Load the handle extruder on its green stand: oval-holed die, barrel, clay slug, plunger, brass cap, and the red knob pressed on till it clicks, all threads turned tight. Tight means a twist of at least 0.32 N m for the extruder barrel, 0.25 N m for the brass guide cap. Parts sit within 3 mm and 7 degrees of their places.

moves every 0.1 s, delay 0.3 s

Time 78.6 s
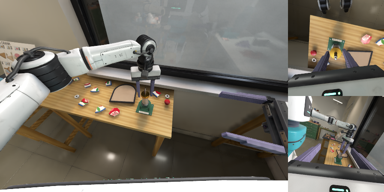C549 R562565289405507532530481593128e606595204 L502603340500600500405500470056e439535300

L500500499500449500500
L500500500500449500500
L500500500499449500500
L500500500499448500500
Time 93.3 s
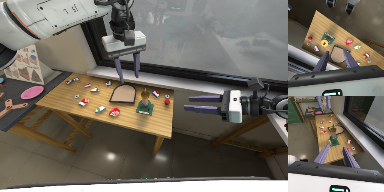C549 R550592319434559546564513576058e627576224 L480567334497599510419503441058e417516294

R493525526489518490500 L465502490506458495500
R493525526490518490500 L465503490506458494500
R492526526490518490500 L464505490507458494500
R492527526491518490500 L465506490507458494500
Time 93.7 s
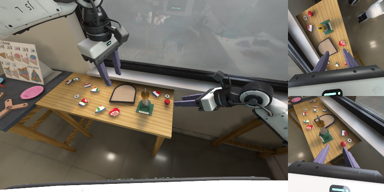C549 R546602330456576547582514555058e623578245 L464566329494598517470515406058e402516287

R492528526493518490500 L466508490507458492500
R492529525494517491500 L466509491508458491500
R494525519496512493500 L465511490508459491500
R497520513498507495500 L465512490508459491500
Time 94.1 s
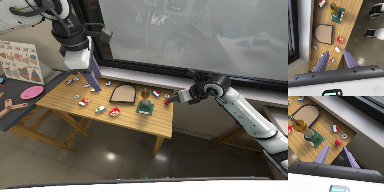C549 R543614341480587545595506529058e606585264 L449568325492597524534525409058e388518277

R499512506 L465513490509459490500
R499504502500501500500 L465513490509460489500
L464515489509460487500e476511460
R500500500 L462516489509460487500
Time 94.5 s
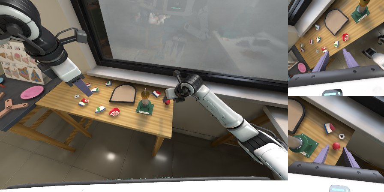C549 R541623347493590543599500517058e597587270 L434574320489595531583526450058e377524265

L462517489509462487500
L464518489509466488500
L470515491507475491500
L478511494504485495500
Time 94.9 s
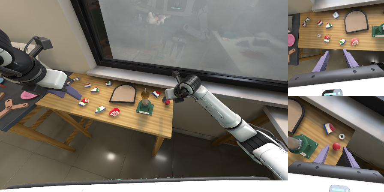C549 R541623347493590543599500517058e597588270 L418581316487592537599511509058e367530246

L488507497501493498500
hold
hold
hold
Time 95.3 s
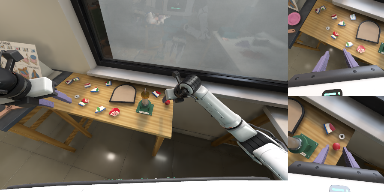C549 R541623347493590543599500517058e597588270 L408586313485591539594500535058e364533234

R500507503
R500513505
R500516506
R500516506
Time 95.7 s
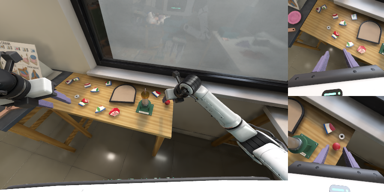C549 R541624348493590543599500517058e597588270 L408586313485591539594500535058e364533234

R500514505
R500510503
R500505502
hold
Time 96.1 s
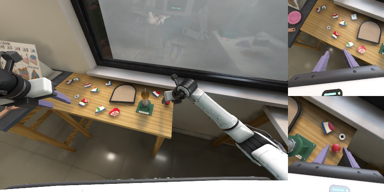C549 R541631350493590542599500517058e596589269 L408586313485591539594500535058e364533234

R500500500
hold
R500500500500500500460
R500500500500500500460
R500500500500500500460
R500500500500500500460
